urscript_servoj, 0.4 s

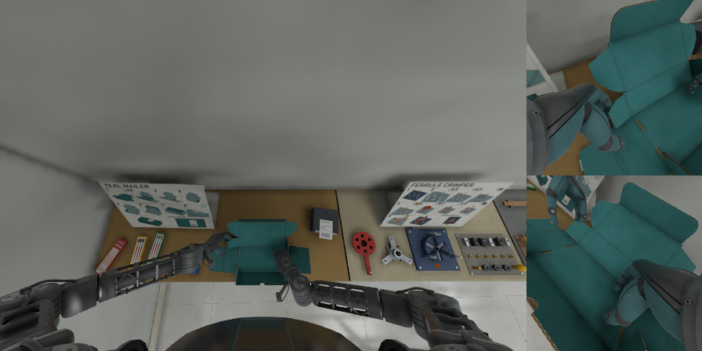R joints 1 40 -88 101 -41 -48 96, 147 -63 777, -5 13 -99, 94 34 0, 26, tips 15 19 124, 15 78 125, 6 43 74, -10 40 66. L joints 8 58 -81 106 -5 -23 92, 200 168 799, -32 -36 -88, -94 20 26, 46, tips 15 -17 124, 21 -78 126, 4 -77 125, -12 -78 122. Torso joints 558. Base. Head 0 69. Camera 216 -1 1696, 36 0 -93, 0 -100 0
servoj([0.0193, 0.6907, -1.5339, 1.7667, -0.7099, -0.8367, 1.6789]) # right
rq_move(186) # right
set_thumb([0.015, 0.019, 0.124]) # right
set_index([0.015, 0.078, 0.125]) # right
set_middle([0.006, 0.043, 0.074]) # right
set_ring([-0.010, 0.040, 0.066]) # right
servoj([0.1458, 1.0207, -1.4135, 1.8463, -0.0825, -0.3981, 1.6047]) # left
rq_move(133) # left
set_thumb([0.015, -0.017, 0.124]) # left
set_index([0.021, -0.078, 0.126]) # left
set_middle([0.004, -0.077, 0.125]) # left
set_ring([-0.012, -0.078, 0.122]) # left
set_torso([0.558])
set_base([0.000, 0.000, 0.0000])
set_head([-0.0008, 1.1991])

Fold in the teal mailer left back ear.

servoj([0.0131, 0.6704, -1.5295, 1.7181, -0.7365, -0.8217, 1.7105]) # right
rq_move(174) # right
set_thumb([0.021, 0.019, 0.125]) # right
set_index([0.013, 0.086, 0.126]) # right
set_ring([-0.010, 0.040, 0.065]) # right
servoj([0.0818, 0.9816, -1.3934, 1.9413, -0.1377, -0.5264, 1.6122]) # left
rq_move(135) # left
set_index([0.021, -0.076, 0.125]) # left
set_middle([0.004, -0.078, 0.125]) # left
set_ring([-0.012, -0.077, 0.122]) # left
set_torso([0.557])
